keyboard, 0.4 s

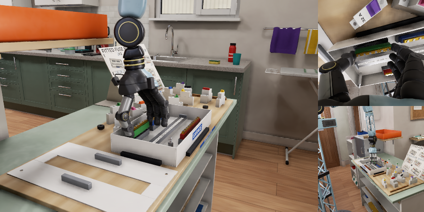R -45 286 740, 12 99 -2, 66 -7 75, 94, tips 0 -53 175, 30 61 178, 0 65 178, -30 65 178. Camera 352, 1 29 96, 100 -2 0

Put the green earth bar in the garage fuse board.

> a3 f8 s2 q1 j1 x14
